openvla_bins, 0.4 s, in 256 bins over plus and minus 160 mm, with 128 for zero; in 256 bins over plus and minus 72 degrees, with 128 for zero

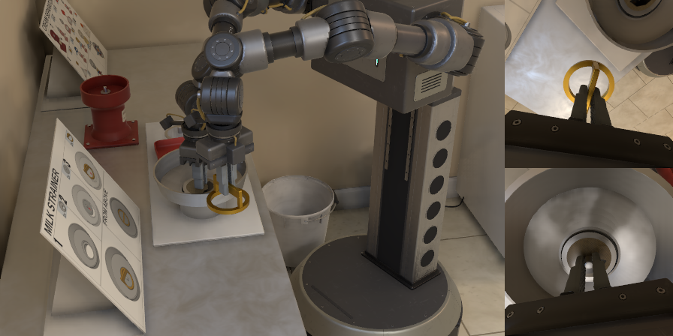R -120 30 1721, 2 85 53, 31 -51 81, 13. L -51 39 1520, 3 85 53, 77 -35 53, 8. Base. Camera 1006, -2 -85 -53

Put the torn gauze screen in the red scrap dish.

120 69 120 128 128 128 0 128 128 128 128 128 128 0 128 128 128
